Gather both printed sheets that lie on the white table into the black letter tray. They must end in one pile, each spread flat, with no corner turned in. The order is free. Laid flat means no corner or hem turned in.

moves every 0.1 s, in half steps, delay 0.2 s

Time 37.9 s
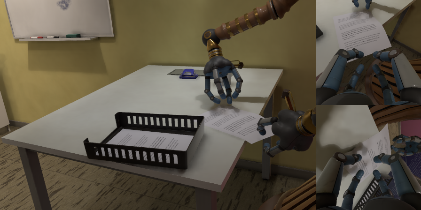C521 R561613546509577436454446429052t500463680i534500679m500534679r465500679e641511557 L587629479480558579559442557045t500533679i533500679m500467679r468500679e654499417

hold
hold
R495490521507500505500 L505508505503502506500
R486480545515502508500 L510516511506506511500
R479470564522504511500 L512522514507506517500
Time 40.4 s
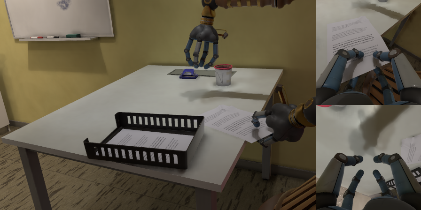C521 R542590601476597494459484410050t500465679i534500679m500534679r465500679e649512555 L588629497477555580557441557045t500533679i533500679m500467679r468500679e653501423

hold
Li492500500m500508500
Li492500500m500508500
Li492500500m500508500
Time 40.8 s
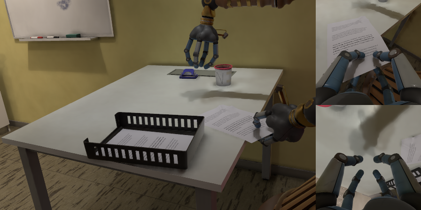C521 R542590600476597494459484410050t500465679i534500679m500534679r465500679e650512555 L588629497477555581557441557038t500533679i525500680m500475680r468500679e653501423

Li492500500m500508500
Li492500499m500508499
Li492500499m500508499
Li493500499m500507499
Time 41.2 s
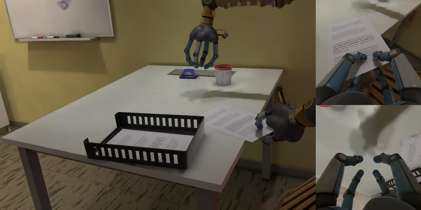C521 R542590600476597494459484410050t500465679i534500679m500534679r465500679e650512555 L588629497477555581557441557030t500532679i517500680m500483680r468500679e653501423

Li495500499
hold
hold
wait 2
L502496500
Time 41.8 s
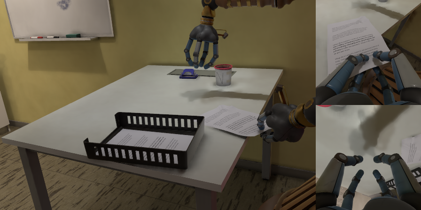C521 R542590600476597494459484410050t500465679i534500679m500534679r465500679e650512555 L588629497477555581557441557025t500532679i512502680m499488680r468500679e653501423

L502490500
L500484500
L498476502
L497468505
L497460505502500498500
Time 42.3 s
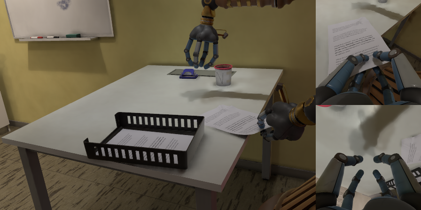C521 R542590600476597494459484410050t500465679i534500679m500534679r465500679e650512555 L588627497477555580557441557025t500532679i512502680m499488680r468500679e656500422

L495446509499498494500
L490434514499496490500
L487422518496496486500e541472488
L483414523493496481500e546474513
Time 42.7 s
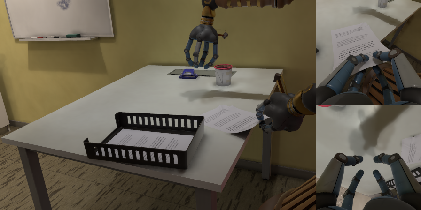C521 R542590600476597494459484410050t500465679i534500679m500534679r465500679e649512555 L586617499478556580555440558025t500532679i512502680m499488680r468500679e661495415

L480410527492494477500e537480517
L476410530492494475500
L475408532492494475500e505494495
L473406532494492475500e495502491
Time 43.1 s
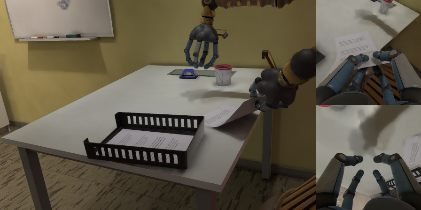C521 R542590601476597494459484410050t500465679i534500679m500534679r465500679e649512555 L583599504484564575543436563025t500532679i512502680m499488680r468500679e670491418

L476404530494494477500e495506507
L476402528493496481500e489510508
L476398526494496485500e484510504
L480396525494496489500e487512510
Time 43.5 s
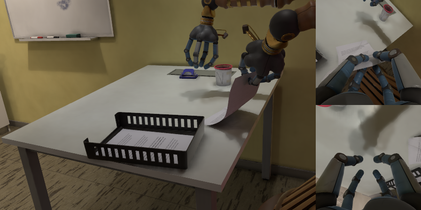C521 R542590600476597494459484410050t500465679i534500679m500534679r465500679e649512555 L577578510493570571528434569025t500532679i512502680m499488680r468500679e669491418

L480398515495496493500e484512502
L479400509497494494500e484510498
L474406502497492496500
L465418497500490498500
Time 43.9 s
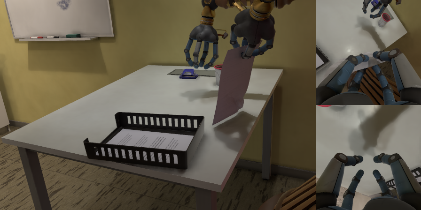C521 R542590601476597494459484410050t500465679i534500679m500534679r465500679e650512554 L572556514495575566520436574025t500532679i512502680m499488680r468500679e666493419

L448438492500490500500
L429462488500490500500
L413480487500490500500
L405492484500490500500
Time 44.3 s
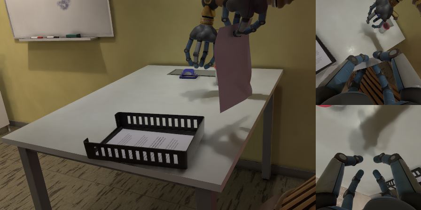C521 R543590600476597494459484410050t500465679i534500679m500534679r465500679e650512554 L562540513491575565514436576025t500532679i512502680m499488680r468500679e660498424

L400498481500488500500
L398500479500488500500
L400500481498488500500
L398500481498488502500
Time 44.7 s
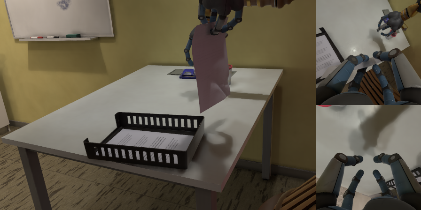C521 R542590601476597494459484410050t500465679i534500679m500534679r465500679e650512554 L540539510486576564507436577025t500532679i512502680m499488680r468500679e644506431

L398500483500488502500
L398500481500488500500
L398500481500488500500
L400500481500488502500
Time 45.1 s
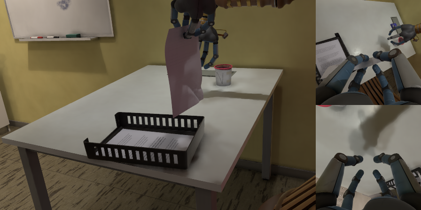C521 R542590600476597494459484410050t500465679i534500679m500534679r465500679e650512554 L515539506480576562500437577025t500532679i512502680m499488680r468500679e626511436

L400500481500488502500
L400498481500488502500
L400498481500488502500
L400500481500488502500
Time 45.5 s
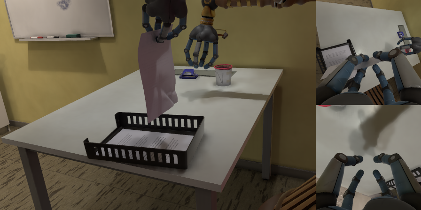C521 R542590600476597494459484410050t500465679i534500679m500534679r465500679e650512554 L492540502475575561493436576025t500532679i512502680m499488680r468500679e608513440

L400500481500488502500
L400500483500486502500
L409498483500488502500
L423498485501490504500
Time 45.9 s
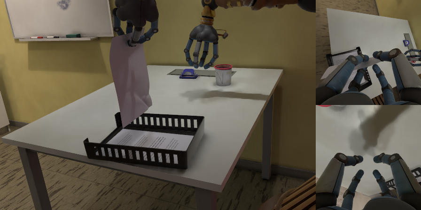C521 R542590600476597494459484410050t500465679i534500679m500534679r465500679e650512554 L472540499470575559488435575025t500532679i512502680m499488680r468500679e591512443

L444498490501492504500
L467498493
L485498496
L496498499
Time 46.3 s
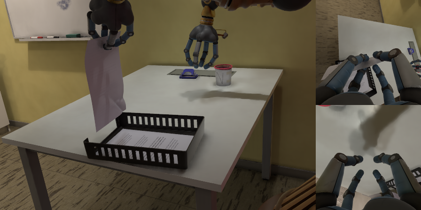C521 R542590600477597494459484410050t500465679i534500679m500534679r465500679e650512554 L456540496466574558484435574025t500532679i512502680m499488680r468500679e580510444

hold
L502498500500498500500
hold
hold
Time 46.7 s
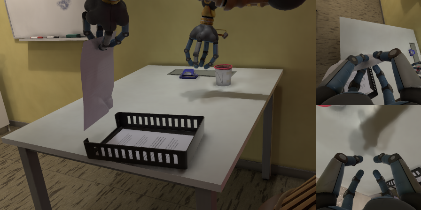C521 R542590600476597494459484410050t500465679i534500679m500534679r465500679e650512554 L454540496465574558484435574025t500532679i512502680m499488680r468500679e580510444

L504498501
hold
hold
hold
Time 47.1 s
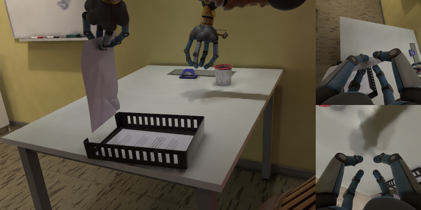C521 R542590600476597494459484410050t500465679i534500679m500534679r465500679e650512554 L454540496465574557483435574025t500532679i512502680m499488680r468500679e580510444

hold
hold
hold
hold
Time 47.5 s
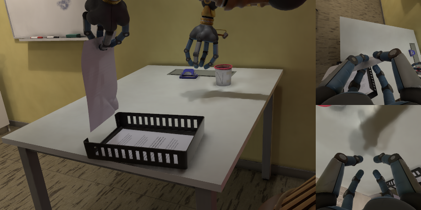C521 R542590600476597494459484410050t500465679i534500679m500534679r465500679e650512554 L454540496465574557483435574025t500532679i512502680m499488680r468500679e580510444

hold
hold
L506498497
L511500494
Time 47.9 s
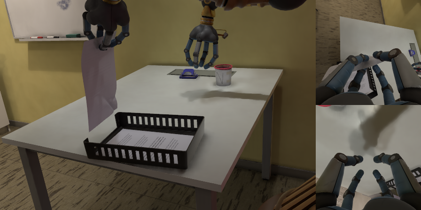C521 R542590600476597494459484410050t500465679i534500679m500534679r465500679e650512554 L454540496465574557483435574025t500532679i512502680m499488680r468500679e580510444

L515506492
L517514491
L513526492
L509540495
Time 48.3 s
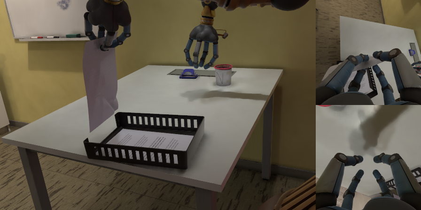C521 R542590600476597494459484410050t500465679i534500679m500534679r465500679e650512554 L456542495465574557483435574025t500532679i512502680m499488680r468500679e583511444

L512552496
L517560495
L531564489
L546562483498502500500
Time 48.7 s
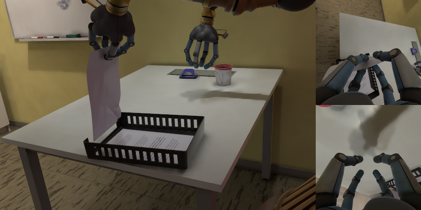C521 R542590600476597494459484410050t500465679i534500679m500534679r465500679e650512554 L458551494465574558483435574025t500532679i512502680m499488680r468500679e587511443

L560562479498502498500
L565560478497500496500
L571562477497500492500
L571560475497502490500
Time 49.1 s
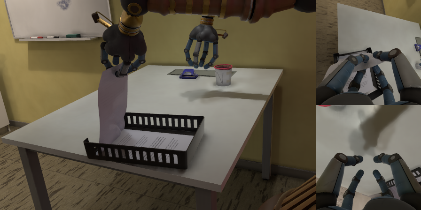C521 R542590600476597494459484410050t500465679i534500679m500534679r465500679e650512554 L469566490467575557483436575025t500532679i512502680m499488680r468500679e598513441

L569560475497502490500
L567562476497500490500
L563562478497500490500
L560562481497502490500
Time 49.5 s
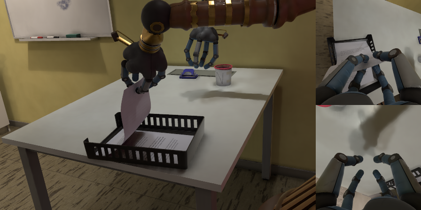C521 R542590600476597494459484410050t500465679i534500679m500534679r465500679e650512554 L484579485472578555479439576025t500532679i512502680m499488680r468500679e608513440

L556562481497502490500
L550558482497500490500
L542554484497500492500
L536550486
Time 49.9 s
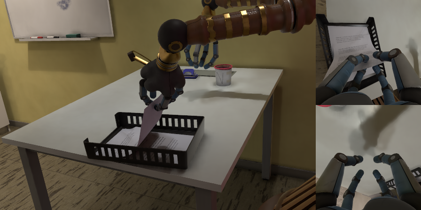C521 R542590600476597494459484410050t500465679i534500679m500534679r465500679e650512554 L498595480479582554475443578025t500532679i512502680m499488680r468500679e614513439

L531544489498500498500
L527540490
L521530493
L516520496
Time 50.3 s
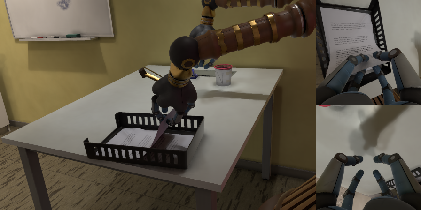C521 R542590600476597494459484410050t500465679i534500679m500534679r465500679e650512554 L504604477481583553474444579025t500532679i512502680m499488680r468500679e616513438

L508508497
hold
hold
hold
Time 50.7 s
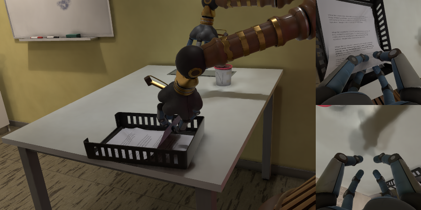C521 R542590600476597494459484410050t500465679i534500679m500534679r465500679e650512554 L506608477481583552474444579025t500532679i512502680m499488680r468500679e617512438

hold
hold
L500496502
hold
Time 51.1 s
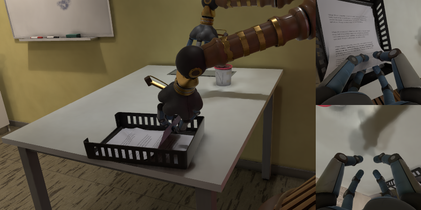C521 R542590600476597494459484410050t500465679i534500679m500534679r465500679e650512554 L506608477481583552474444579025t500532679i512502680m499488680r468500679e617512438

hold
hold
hold
hold
